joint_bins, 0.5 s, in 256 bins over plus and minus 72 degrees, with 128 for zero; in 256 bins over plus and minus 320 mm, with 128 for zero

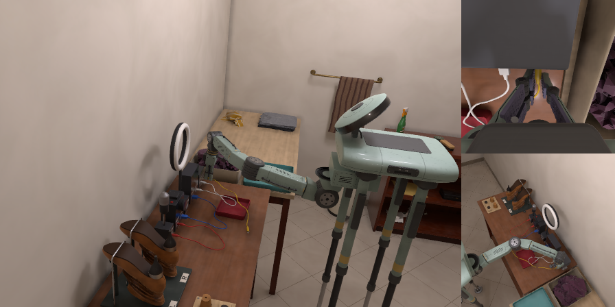R joints -5 102 95 59 -99 -89 -54, 842 -274 854, 8 0 -100, 0 -100 0, 11. Torso joints 589. Base. Camera 467 1672 1921, 12 -90 -42, -98 -17 8

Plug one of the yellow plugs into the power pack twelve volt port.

128 128 128 127 128 128 129 0 128 128 128 128
